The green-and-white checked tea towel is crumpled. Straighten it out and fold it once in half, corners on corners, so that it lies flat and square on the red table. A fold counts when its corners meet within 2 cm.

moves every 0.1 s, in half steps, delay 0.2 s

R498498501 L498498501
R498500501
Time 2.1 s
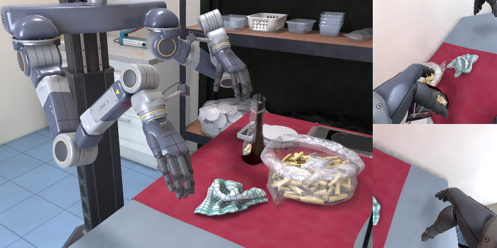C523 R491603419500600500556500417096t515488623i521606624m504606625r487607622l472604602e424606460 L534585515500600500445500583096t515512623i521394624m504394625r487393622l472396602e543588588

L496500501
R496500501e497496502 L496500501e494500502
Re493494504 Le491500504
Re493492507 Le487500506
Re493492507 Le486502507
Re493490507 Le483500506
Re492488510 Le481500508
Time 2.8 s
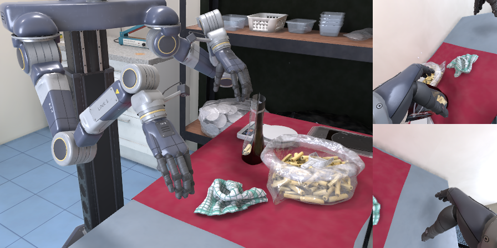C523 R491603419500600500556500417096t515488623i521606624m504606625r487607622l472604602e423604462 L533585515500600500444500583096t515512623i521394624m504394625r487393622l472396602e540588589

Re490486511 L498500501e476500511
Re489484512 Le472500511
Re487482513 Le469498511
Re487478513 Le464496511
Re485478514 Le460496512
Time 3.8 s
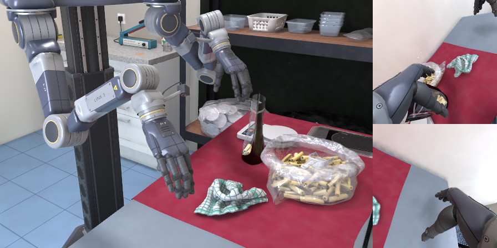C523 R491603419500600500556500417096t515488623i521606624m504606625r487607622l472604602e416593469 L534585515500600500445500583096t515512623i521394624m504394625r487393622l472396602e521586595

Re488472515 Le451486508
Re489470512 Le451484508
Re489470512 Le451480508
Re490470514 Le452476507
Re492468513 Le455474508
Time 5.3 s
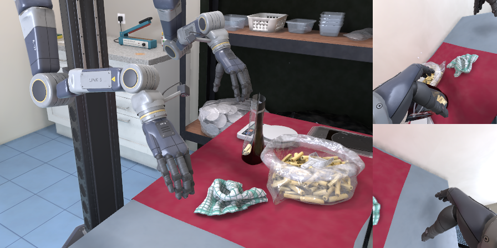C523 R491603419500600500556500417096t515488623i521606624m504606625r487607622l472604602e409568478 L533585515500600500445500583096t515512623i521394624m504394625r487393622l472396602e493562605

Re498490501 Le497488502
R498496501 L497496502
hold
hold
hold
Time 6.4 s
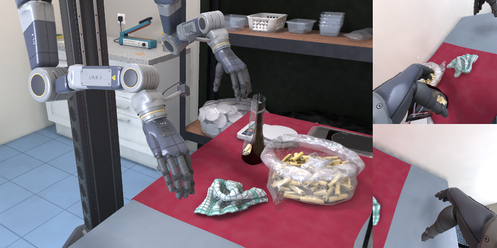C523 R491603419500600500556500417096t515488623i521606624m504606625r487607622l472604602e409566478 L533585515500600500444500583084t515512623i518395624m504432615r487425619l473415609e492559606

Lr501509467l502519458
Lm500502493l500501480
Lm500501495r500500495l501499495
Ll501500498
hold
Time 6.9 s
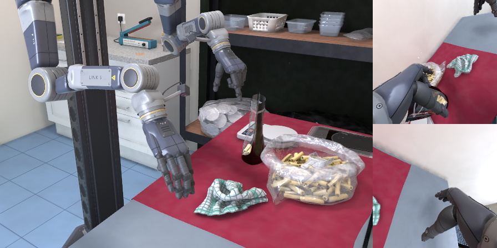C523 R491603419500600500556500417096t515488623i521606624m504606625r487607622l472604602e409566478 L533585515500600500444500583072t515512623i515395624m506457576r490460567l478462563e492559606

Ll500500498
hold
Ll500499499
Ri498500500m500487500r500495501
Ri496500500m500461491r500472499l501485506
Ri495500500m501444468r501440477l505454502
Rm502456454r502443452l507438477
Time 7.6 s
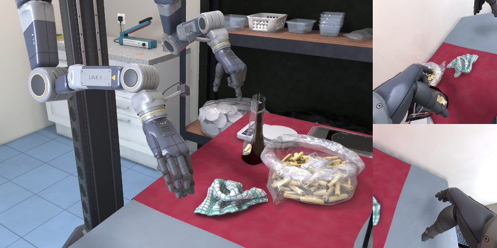C523 R491603419500600500556500417093t515488623i519605624m504588624r487596623l472600604e409566478 L533585515500600500444500583072t515512623i515395624m506457574r490460566l479461560e492559606

Ri498500500m502480462r506470449l506455454
Rm501495481r502494471l504484459
Rr500500490
Rr500500497l501500495
Rm500500499l501501498
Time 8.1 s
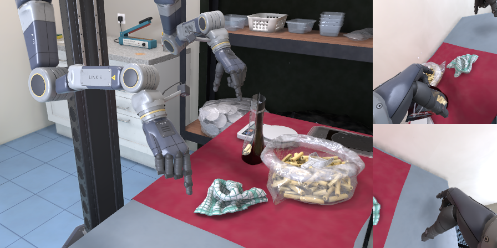C523 R491603419500600500556500417072t515488623i515605624m506543575r491540568l478538562e409566478 L533585515500600500444500583072t515512623i515395624m506457574r490460566l479461560e492559606

hold
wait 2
Le490504492
Le471516478
Le459526467
R496500501 Le458528461
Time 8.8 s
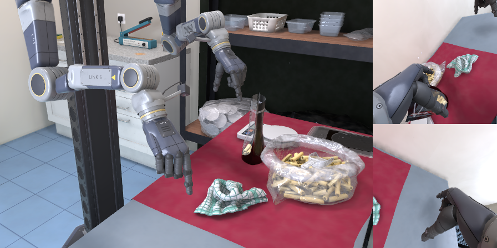C523 R491603419500600500556500417072t515488623i515606624m506543574r490540566l479539560e409566478 L533585515500600500444500583072t515512623i515395624m506457574r490460566l479461560e489560604

Le459524460
Le462522460
Rt500502500i500499500 L498500501t500498500i500504501e466518463
R501500504500498500500t500510502i500491502 L499504498t500490502i500516502e480512473
R503504508500494500500t500513501i500488501 L498508494500502500500t500487501i500517501
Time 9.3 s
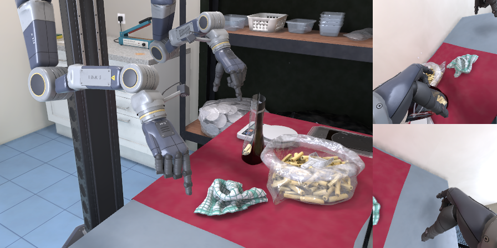C523 R491603419500600500556500417071t515488623i515605624m506543574r490540566l479539560e409566479 L533585515500600500444500583070t515512623i515396624m506457574r490460566l479461560e478567594

R506512517500488500500t500514501i500485501 L497518485500504500500t500486500i500513500
R511520524499482498500t500511500i500488500 L497530478500504500500t500489500i500511500
R515526531499476498500t500511500i500488500 L498540471500506500500t500488500i500513500
R517530534500472500500t500512500i500488500 L499546465499508498500t500486500i500512500
R519530536500472500500t500511500i500488500 L498548461499508498500t500488500i500512500
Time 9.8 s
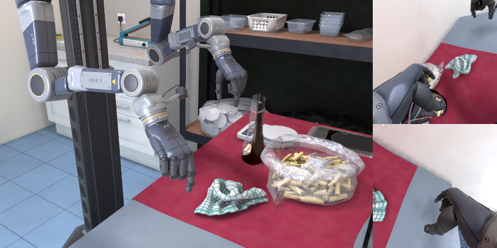C523 R494608424500600500567500426041t515508625i515584625m506543574r490540566l479539560e407567480 L533592510499600500448500585038t515492624i515420625m506457574r490460566l479461560e478568591

R517530537500470500500t500510500i500488500 L498550461500508500500t500490500i500512500
R518532538500470500500t500509500i500490500 L499550462500506500500t500491500i500505500
R520532537501470497500t500509500i500495500 L498548463499506498500t500491500i500506500
R518532538502470499500t500501499i500497499 L498548463499508498500t500500499i500504499
R517532537500472500500t501510497i501487497m500500498r500500498l500500498 L499548462500508500500t501491498i502514497m500500498r500499498l500500498
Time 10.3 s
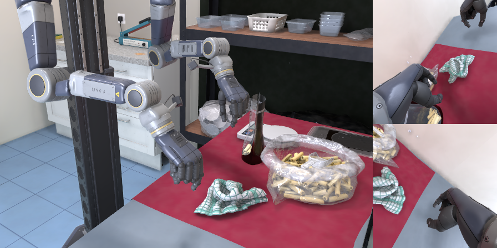C523 R500617434500600500585500448017t515524625i516568626m506543574r490540566l479539560e406567481 L534606499500600500454500589014t515475625i515434626m506457574r490460566l479461560e479570585

R519532536499472498500t500501500i499500500m500501500r499500500l500500499 L500550464500508500500t500496500i500501500m500499500r500499500l501500500
R519532536500470500500t500509498i500494498m500500499r500500499l500500499 L500550464499508498500t500498501m500500501
R517532534500470500500t499496501i499505501m500500501 L503550467499506498500t499500500i500499500m500500501r500500501
R515534531502470499500t500501500i500499500r500501500l500500501 L506552470500506500500t499500500i499498500
R511536524502472499500t500507499i501493499m500500498r500501498l500500499 L512554475500508500500t500499500
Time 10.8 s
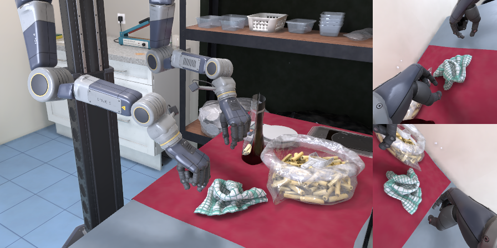C523 R505626444500600499596500474007t515531623i516561624m506544573r490540565l479539559e408566479 L534621489500600500461500592008t515471624i516439625m506457574r490459566l479461560e477572574

R510536520499474498500t500499501i500503501m500500499r500500499l501500500 L516554480499508498500
R508536516499476498500m500500501r500499501l500500501 L518552484499506498500
R505530511500478500500r500500502 L516546487500504500500
R504522509500484500500 L512532492500504500500
R502512506499490498500 L507520496
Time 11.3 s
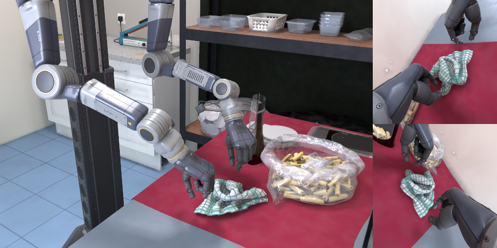C523 R508637449500600500600500498011t515528624i516565625m506544574r490540566l479539559e413563476 L539636483500600500466500594007t515470624i515438625m506457574r490459566l479461560e475573559

R499506506 L503510498
R499500503502498499500 L500500500499500498500
R498498501
R498498501500500500500
hold
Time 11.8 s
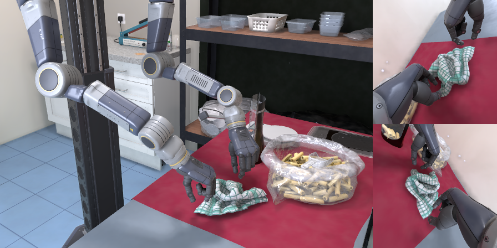C523 R509639450500600500600500503012t515528625i515566625m506544574r490541566l478539560e415563475 L540639482500600500468500595007t515470624i515438625m506457574r490459566l479461560e476572556

hold
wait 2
R497496502 L497498502
hold
R497498502 L497498502
hold
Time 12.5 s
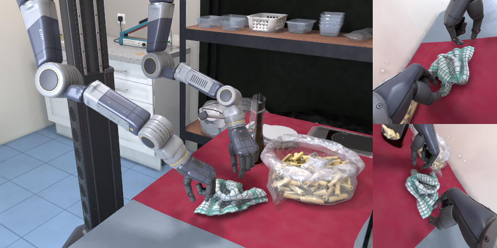C523 R508638450500600500600500503012t515528625i515566625m506544574r490541566l478539560e415563475 L540639482500600500468500595007t515470624i515438625m506457574r490459566l479461560e476572556

hold
R499508503 L501508502t500499500
R502518503 L502518503t500494499i500504499m500500499r500500499l500500499
R504526502 L502526503t500499500i500501500m499500500r500501500l499500500
R504532502 L504532502t500495499i500505499m500500499r500500499l500500499
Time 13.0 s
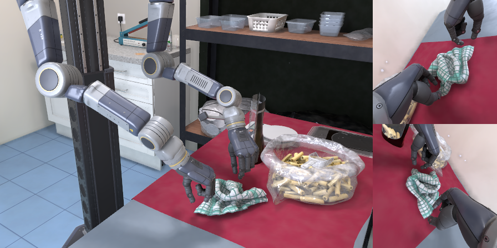C523 R509641450500600500600500503012t515528625i515566625m506544574r490541566l478539560e416562475 L540641482500600500468500595005t515468624i515439625m506456574r490459566l479461560e476572555

R502532503 L502532503t500502501i500499501m500500501r500500501l500500501e500496474
R501524502 L498524501t500496499i500502499m500500499r500500499l501500500
R498516501 L497516499t500503501i500497501m500500501r500500501
R498508501 L499510503
L498504501
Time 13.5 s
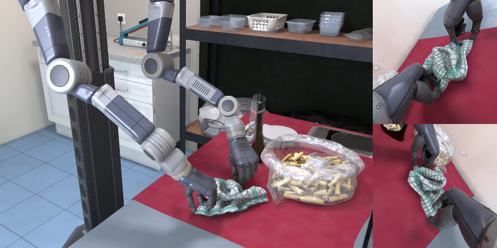C523 R510648450500600500600500503012t515528625i515566625m506544574r490541566l478539560e422560475 L541648483500600500468500595001t515465624i516441624m506457574r490460566l479461560e476572551

R497502502
Rt500501500 Li499498500
hold
Rt500503500i499499500 Lt500496500i500502501
R497500502t500507499i500495499m500500499r500500499l501500499 Lt500495500
Rt501511498i501491498m500500497r500500497l501500497 L499500503t500494500i501504500
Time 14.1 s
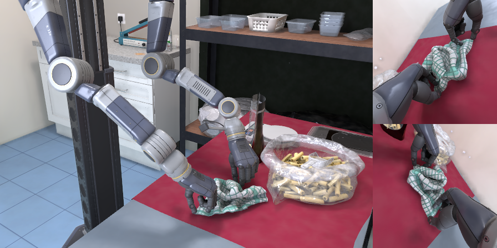C523 R510649450500600500600500503012t515527625i515565625m506544574r490541566l478539560e423559475 L541649482500600500468500595004t515467625i516440625m506457575r490460566l479461560e476571550

Ri501492498 Lt500495500i501507500
Rt501507498i501494498m500500497r500500497l501500497 Lt500495500
Ri500497499m500500497r500500497 Lt500495500i501508499
Rm500500497l500500498 Lt500494500i501509498
Ri500499500m500500497r500500497l500500498 Li501505499
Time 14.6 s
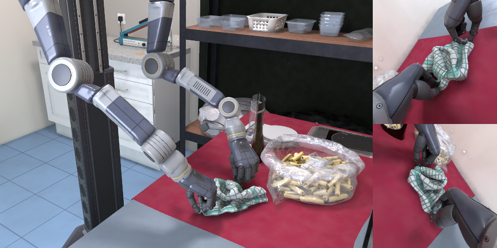C523 R510649450500600500600500503000t516539622i516555623m506544570r491540562l480539556e423559476 L541648482500600500468500595000t515460625i516445627m506457575r490460566l479461560e476572551

Rt500502500m500500497l500500498 Lt500496499i501506499
Ri500498500m500500497r499500497l500501498 Lt500492497i501511497m500500498r500500498l500500499
Rm500500497l500501498 Lt501489495i502515495m500500497r500500497l500500497
Rt500503499m500500497r500501498l500501498 Lm500500497r500500497
Ri500497499m500501498 Lm500500497r500500497l501500497
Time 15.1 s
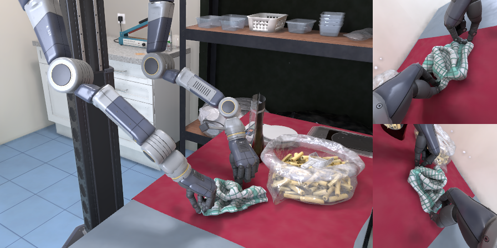C523 R510649450500600500600500503000t516539623i516555624m507544565r490540558l479540553e423559476 L541648482500600500468500595000t515459625i516445626m506456573r490460565l479461558e476572551

Rr500501499l500501499 Lm500500497r500500497
Rm500501499r499501499 Lm500500497r500500497l501499498
Lm500500497r500500497l500500498
Rr500502499 L497500502m500500497l500500498
R497494502 L497496502m500500497r500499497l500500498
R497490502 L497492502m500500497l500499498
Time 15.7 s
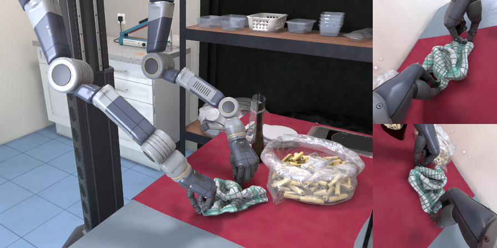C523 R510649450500600500600500503000t516539623i516555624m507545563r490542556l478542551e423559476 L541649482500600500468500595000t515460625i516446626m506456568r490460560l479460554e476572551

R498480501 L498480501m500500497
R498470501 L498470501m500499498r499499499l500499499
R497462499 L498464501l500499499
R497462502 L498464501m500499499r500499499
R498476501 L497476499r500499499
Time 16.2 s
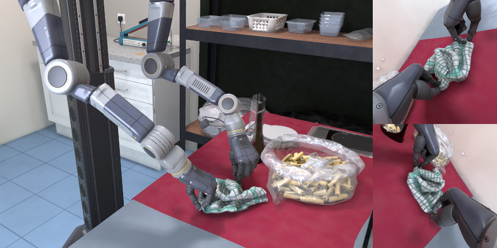C523 R510644450500600500600500503000t516539623i516555624m507545563r490543556l478542551e418561475 L541644483500600500468500595000t515460625i516446626m506456563r490459557l478459552e476572554

R498492501 Lr500498499
hold
hold
hold
R490492507t500505499i501495499 L491490508500498500500t501485496i503515495
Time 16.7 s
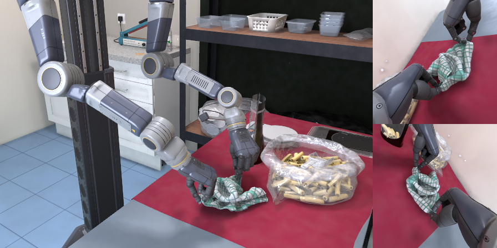C523 R510640450500600500600500503000t516539623i516555624m507545563r490543556l478542551e417562475 L541640483500600500468500595000t515460625i516446626m506455563r490457556l478458551e475572554

R479482511500502500500t501511496i502490496m500500501r500500501 L479482516500494500500t502480493i504520492
R464470521500506500500t501512496i502489496 L464470529500490500500t501479492i503521491
R449458528500506500500t501512496i502488496r499500500e436528530 L449458538500488500500
R438446533500508500500m500500499 L437446546500484500500
R435440535500508500500t501513495i502488495 L430440550500480500500
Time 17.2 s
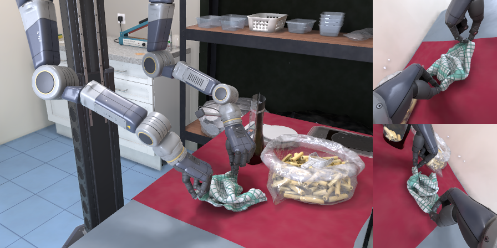C523 R504635453500600500600500500000t516540623i517554624m507545563r490543556l478542551e406567480 L535635487500600500462500593000t516459625i517446626m506455563r490457556l478458551e478572573

R433438537500508500500t501514495i502488495 L427438550498480501500i502522491
R434436534501508502500 L429438549499480503500
R435434533501508502500 L434434545499480503500
R440432532501510502500 L437432543501480502500
R441430531501510502500 L440430544501480502500
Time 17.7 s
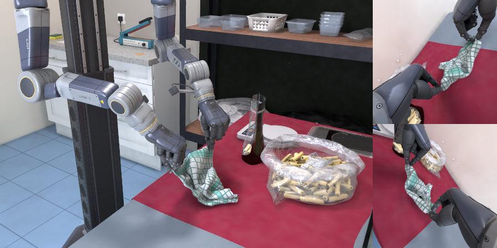C523 R486618463501600500600499492000t516539623i518554624m507545562r489543556l478542551e391573501 L516618500501600500447501585000t516460625i517447626m506455563r490457556l478458551e482563600

R441428531501508502500 L442428543500480500500
R443428533499506503500i501487495 L442428543500480500500
R443432530498506501500 L442432543501482502500
R443442530500506500500 L444442542503484501500e509484521
R446456531501504502500t501515495 L447454539503488501500
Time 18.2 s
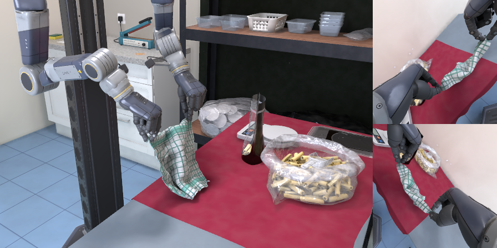C523 R470598471500600499599499484000t516539623i517554624m507545562r489543556l478542551e385571519 L499598512500600499433501574000t516460625i517447626m506455563r490457556l478458551e480556612

R454472528501502502500 L451470534502494499500
R460484523 L459484529502496499500
R472492516t501515494i502486494 L471494521
R483496511 L482498512
L491500504
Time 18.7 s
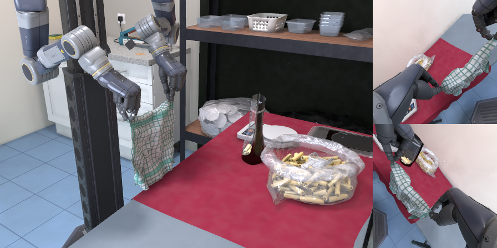C523 R457589478501600500598499480000t516540624i516554625m507545562r489543556l478542551e382567532 L486589522500600500427501568000t516460625i517447626m506455563r490457556l478458551e483551616

hold
L500500500
hold
R498500501
hold
